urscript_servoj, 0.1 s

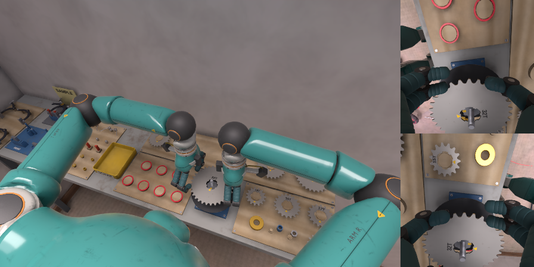R joints 80 53 -61 125 91 -97 -102, 338 -116 113, -2 -1 -100, -98 -17 2, 45, tips 0 -31 129, 12 29 130, -12 32 131. L joints 89 37 -68 115 -90 94 84, 341 19 111, -1 1 -100, 98 -20 -2, 45, tips 0 31 129, 12 -30 130, -12 -33 131. Torso joints 483. Base. Camera 12 -206 749, 59 31 -74, 36 -93 -10
servoj([1.3998, 0.9304, -1.0575, 2.1892, 1.5800, -1.6893, -1.7769]) # right
rq_move(165) # right
set_thumb([0.000, -0.031, 0.129]) # right
set_index([0.012, 0.029, 0.130]) # right
set_middle([-0.012, 0.032, 0.131]) # right
servoj([1.5585, 0.6493, -1.1813, 2.0037, -1.5717, 1.6456, 1.4647]) # left
rq_move(163) # left
set_thumb([0.000, 0.031, 0.129]) # left
set_index([0.012, -0.030, 0.130]) # left
set_middle([-0.012, -0.033, 0.131]) # left
set_torso([0.483])
set_base([0.000, 0.000, 0.0000])

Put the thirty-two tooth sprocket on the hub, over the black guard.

servoj([1.3974, 0.9241, -1.0573, 2.1861, 1.5755, -1.6798, -1.7811]) # right
rq_move(166) # right
set_middle([-0.012, 0.030, 0.130]) # right
servoj([1.5625, 0.6394, -1.1820, 1.9960, -1.5720, 1.6429, 1.4655]) # left
rq_move(168) # left
set_index([0.012, -0.029, 0.131]) # left
set_middle([-0.012, -0.030, 0.130]) # left
